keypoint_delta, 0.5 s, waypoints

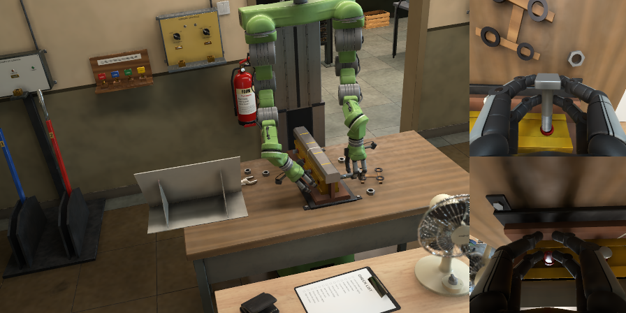R 202 1039 1557, 61 79 10, -16 0 99, 13, tips 18 -14 147, 18 14 147, -18 14 147, -18 -14 147. L 399 1027 1593, 0 100 1, 18 1 -98, 29, tips 18 22 146, 18 -23 146, -18 -14 144, -18 14 143. Base. Camera 1099, -6 48 87, 99 12 0

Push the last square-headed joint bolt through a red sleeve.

R509500504501500494499501503t500500500i500500500m500500500r500500500 L483503497503499513509500484t500465481i500547468m500535477r500466480 B500500500
